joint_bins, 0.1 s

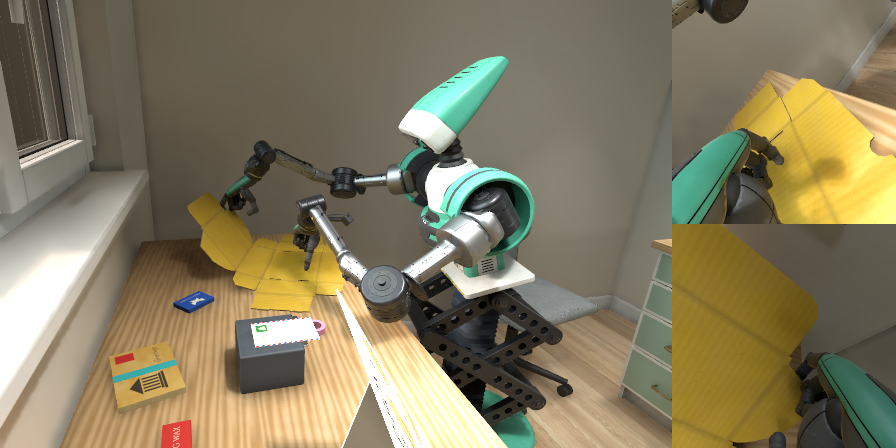R joints 87 35 -50 80 46 -94 43, 675 -229 102, -14 3 -99, 96 -25 -14, 31, tips 16 16 107, 16 82 109, 7 42 73, -10 40 66, -22 39 60. L joints 71 20 -58 103 72 -76 -30, 467 -87 17, 12 -2 -99, 12 99 -1, 51, tips 14 -1 124, 15 -90 125, 6 -44 73, -10 -41 65, -21 -40 59. Torso joints 130. Base. Camera 537 1041 495, -12 -94 -31, -99 11 5

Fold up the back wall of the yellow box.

128 132 131 142 130 119 133 71 128 128 128 128 128 128 128 128 128 128 128 128 128 128 128 128 128 128 128 128 128 128 127 128 128 128 128 128 128 128 128 128 128 128 128 128 128 128 128 128 128 128
